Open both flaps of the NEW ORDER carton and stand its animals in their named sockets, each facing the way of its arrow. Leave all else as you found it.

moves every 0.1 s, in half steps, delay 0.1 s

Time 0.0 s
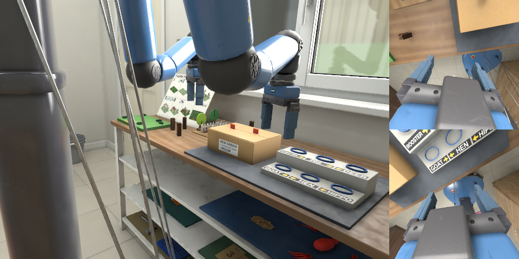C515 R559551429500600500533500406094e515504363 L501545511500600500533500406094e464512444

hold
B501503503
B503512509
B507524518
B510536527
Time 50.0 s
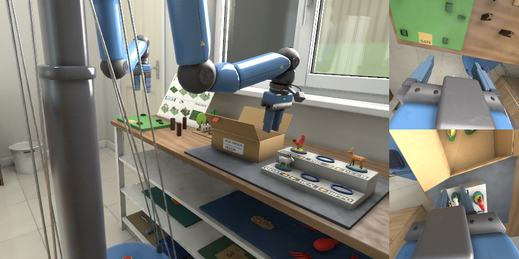C515 R565559470494599509583500556034e503512421 L434545585500600500565500424094e424512510

R444508600480518489500
R446516598480518489500
R448522593481518491500
R461530570486512494500
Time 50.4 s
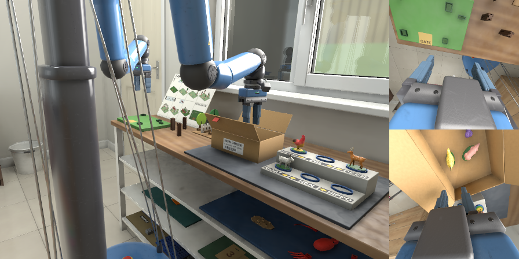C515 R553561492503600494590500544034e504511430 L435545585500600501565500424094e424512510

R476534545493508496500
R487530520498504499500
R495522506
R500510500500500500500
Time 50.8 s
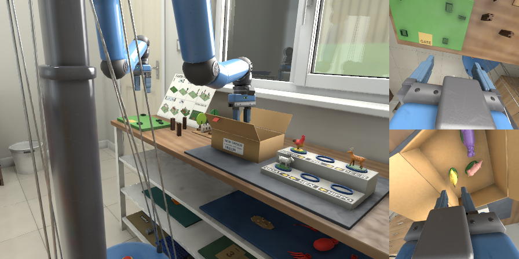C515 R548568501505599487592500539034e505509439 L434545585500600500565500424094e424512510

hold
hold
hold
hold
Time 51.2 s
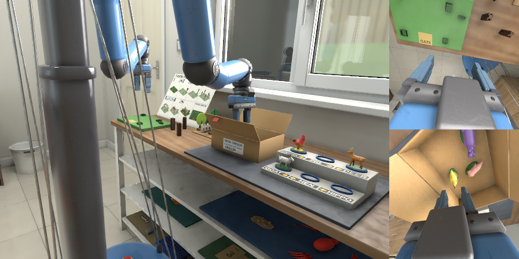C515 R548569501505599487592500539034e505509439 L434545585500600500565500424094e424512510

hold
R500518500
R501538502500498500500
R501552502
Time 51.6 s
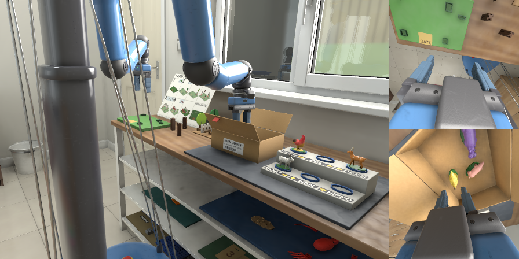C515 R548572501505599487592500539034e505508439 L434545585500600500565500424094e424512510

R501560502
R500554500
R500540500502500499497
R500526500
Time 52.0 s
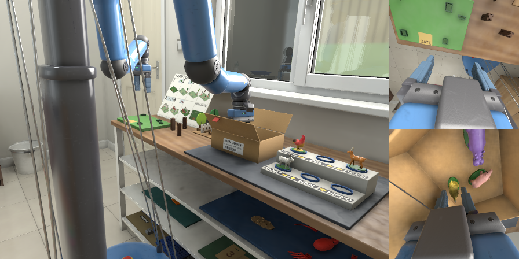C515 R548584501505599487592500540034e507508441 L435545585500600500565500424094e424512510

R500514500
R500506500500500500497
R500500500
R500498500500500500497
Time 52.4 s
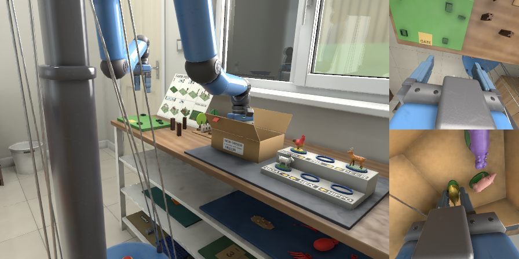C515 R548586501506599487592500540029e507508442 L434545585500600500565500424094e424512510

hold
R499500498500500500497
hold
R500500500500500500497
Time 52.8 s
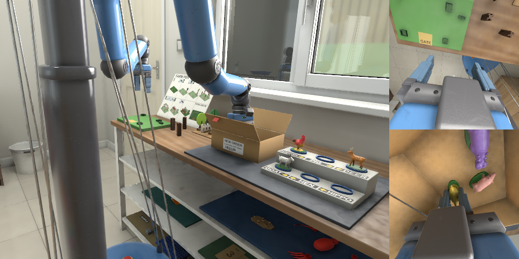C515 R548586501506599487592500540023e507508441 L434545585500600500565500424094e424512510

hold
hold
R499482498
R501462496500498500500
R508436485
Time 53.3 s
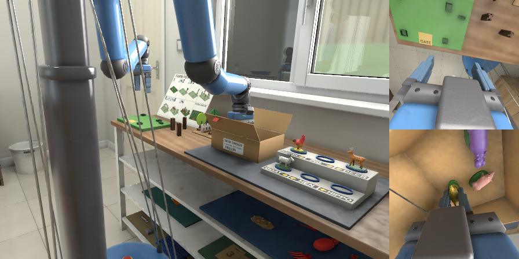C515 R548582501506599488591500541022e506508440 L435545585500600500565500424094e424512510

R518418470500496500500
R534418446500494500500
R548430423498492501500
R558448407498488501500
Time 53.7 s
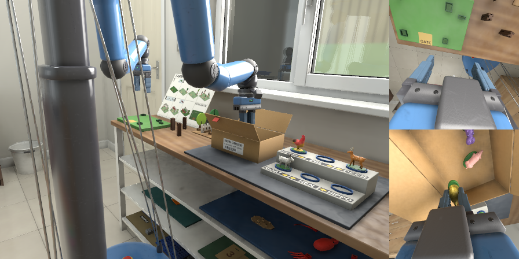C515 R554567492506599488590499544022e505510435 L434545585500600500565500424094e424512510

R562462400500488500500
R563480398500488500500
R565494395498486501500
R566504393498486501500
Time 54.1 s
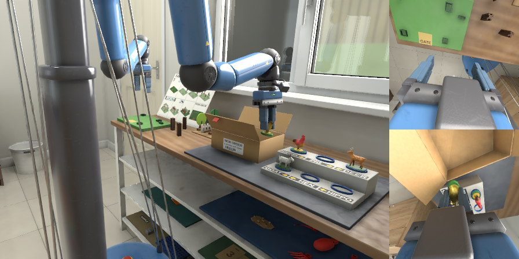C515 R567560471507599489586500552022e503511426 L435545585500600500565500424094e424512510

R568512392499488498500
R567518394499488498500
R565522397498486499500
R557534410498488499500
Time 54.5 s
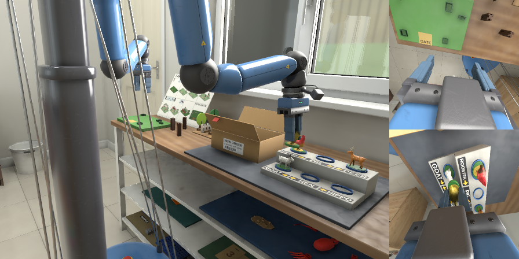C515 R582563448508599490580500560022e504512421 L434545585500600500565500424094e424512510

R543548429500492500500
R528556454500494500500
R514554477
R504540493
